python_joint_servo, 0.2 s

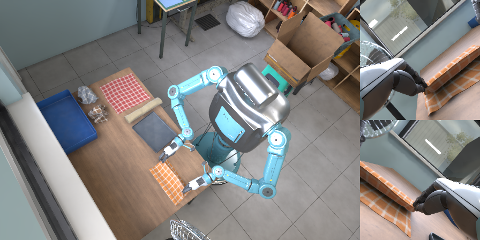R joints 45 31 -74 108 -29 -69 88, 550 -91 48, 56 6 -82, 83 -2 56, 0, tips 12 43 124, 21 46 124, 4 50 125. L joints 37 36 -62 110 -27 -57 82, 556 126 48, 56 -11 -82, -83 3 -56, 0, tips 9 -41 124, 21 -42 123, 9 -52 128. Torso joints 256. Base. Camera 948 261 1505, -39 -31 -87, -78 61 13
right.servo_j([0.783, 0.539, -1.294, 1.883, -0.500, -1.209, 1.533])
right.gripper.move(0.000)
right.move_thumb(0.012, 0.043, 0.124)
right.move_index(0.021, 0.046, 0.124)
right.move_middle(0.004, 0.050, 0.125)
left.servo_j([0.642, 0.634, -1.090, 1.916, -0.477, -0.989, 1.424])
left.gripper.move(0.000)
left.move_thumb(0.009, -0.041, 0.124)
left.move_index(0.021, -0.042, 0.123)
left.move_middle(0.009, -0.052, 0.128)
torso.move(0.256)
base.move(0.000, 0.000, 0.000)

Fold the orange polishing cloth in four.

right.servo_j([0.764, 0.544, -1.299, 1.886, -0.532, -1.205, 1.556])
right.move_thumb(0.018, 0.068, 0.112)
right.move_index(0.019, 0.029, 0.116)
right.move_middle(0.005, 0.041, 0.121)
left.servo_j([0.615, 0.636, -1.088, 1.916, -0.528, -0.979, 1.450])
left.move_thumb(0.019, -0.067, 0.112)
left.move_index(0.018, -0.030, 0.117)
left.move_middle(0.005, -0.037, 0.120)
